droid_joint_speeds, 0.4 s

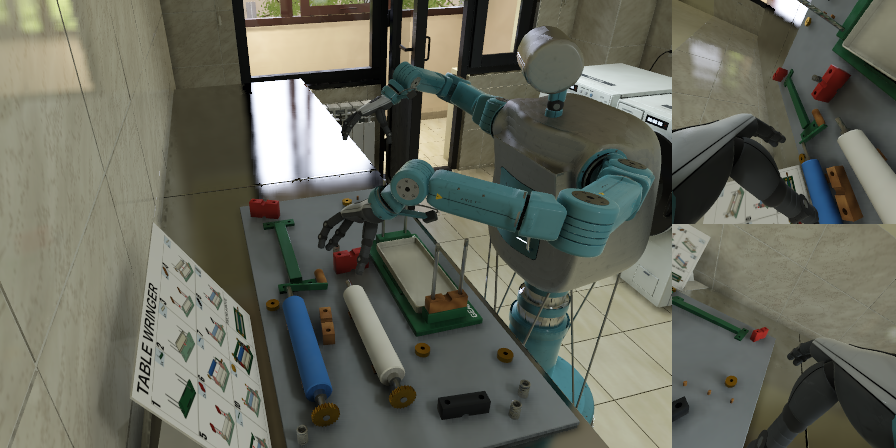R joints 113 96 -79 131 79 -69 54, 446 -372 181, 17 22 -96, 97 -20 12, 96, tips 15 -21 118, 21 115 119, 5 115 120. L joints 112 40 -92 79 95 -51 -40, 676 193 163, 46 17 -87, -35 94 0, 96, tips 15 11 123, 21 -100 126, 4 -105 125. Torso joints 238. Base. Camera 883 991 713, -21 -84 -50, -97 25 -2

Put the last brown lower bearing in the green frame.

[0.00, 0.00, 0.00, 0.00, 0.00, 0.00, 0.00, 0.00, 0.000, 0.000, 0.000, 0.000, 0.000, 0.000, 0.000, 0.000, 0.000, -0.44, -0.27, 0.43, -1.08, 0.74, -0.41, -1.81, 0.00, 0.000, 0.000, 0.000, 0.000, 0.000, 0.000, 0.000, 0.000, 0.000, 0.000, 0.000, 0.000, 0.000]
